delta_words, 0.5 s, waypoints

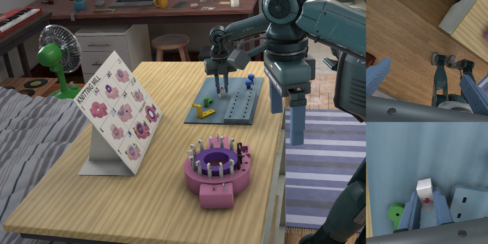R 71 765 1713, 0 100 0, 99 0 14, 19. L 139 413 765, 0 100 0, -11 0 99, 110. Base. Camera 800, -5 46 89, 100 10 0

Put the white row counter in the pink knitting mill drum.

R up 40 near 40 ccw 17 close 19 L right 0 tipaway 0 B500500500
